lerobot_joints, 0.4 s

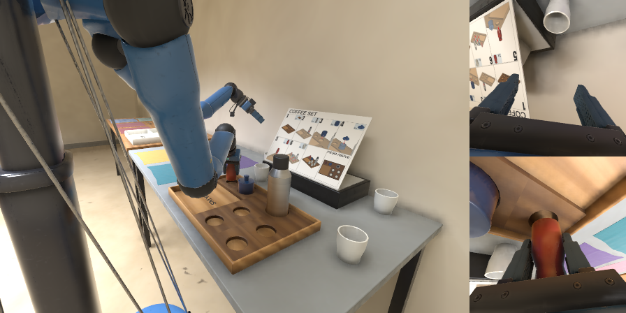R joints -46 21 86 -1 -77 1, 490 210 874, 35 35 -87, -71 71 0, 47. L joints 23 49 65 39 -85 -51, 768 358 1072, 61 -43 -67, 58 82 0, 89. Torso joints 672. Base. Camera -14 -579 1233, 53 80 -30, 84 -55 2
{"right_j1.pos": -46.4, "right_j2.pos": 21.2, "right_j3.pos": 85.6, "right_j4.pos": -1.0, "right_j5.pos": -77.0, "right_j6.pos": 1.5, "right_grip.pos": 50, "left_j1.pos": 23.3, "left_j2.pos": 48.8, "left_j3.pos": 65.5, "left_j4.pos": 39.5, "left_j5.pos": -85.4, "left_j6.pos": -51.2, "left_grip.pos": 95, "t1.pos": 672.3, "forward.pos": 0.0, "left.pos": 0.0, "turn_left.pos": 0.0}

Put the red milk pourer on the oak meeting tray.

{"right_j1.pos": -46.1, "right_j2.pos": 20.7, "right_j3.pos": 84.3, "right_j4.pos": -0.8, "right_j5.pos": -75.2, "right_j6.pos": 1.2, "right_grip.pos": 44, "left_j1.pos": 23.3, "left_j2.pos": 48.7, "left_j3.pos": 65.5, "left_j4.pos": 39.5, "left_j5.pos": -85.4, "left_j6.pos": -51.2, "left_grip.pos": 95, "t1.pos": 672.3, "forward.pos": -0.2, "left.pos": 0.0, "turn_left.pos": 0.0}
